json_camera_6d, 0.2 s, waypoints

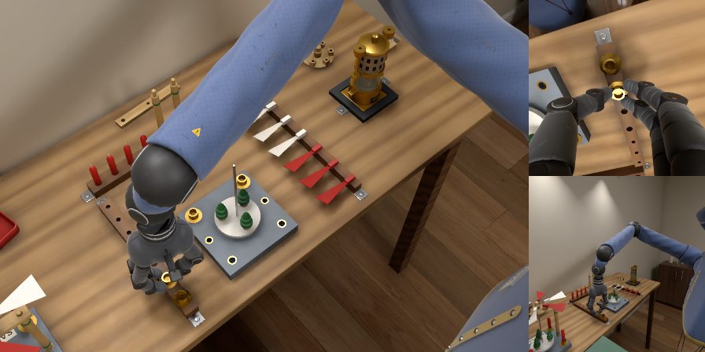R -176 181 1168, -3 56 83, -93 28 -22, 13, tips 0 -18 177, 15 18 178, -15 18 179. Base. Camera 1972, 0 -55 -84
{"arm": {"position": [-0.176, 0.181, 1.168], "rotation": [0.355, 0.781, -0.514, -0.934, 0.278, -0.224], "gripper": 0.013, "thumb": [0.000, -0.018, 0.177], "index": [0.015, 0.018, 0.178], "middle": [-0.015, 0.018, 0.179]}, "base": [0.000, 0.000, 0.000]}

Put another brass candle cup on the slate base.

{"arm": {"position": [-0.177, 0.178, 1.163], "rotation": [0.355, 0.781, -0.514, -0.934, 0.278, -0.224], "gripper": 0.000, "thumb": [0.000, -0.014, 0.175], "index": [0.015, 0.016, 0.177], "middle": [-0.015, 0.014, 0.177]}, "base": [0.000, 0.000, 0.000]}
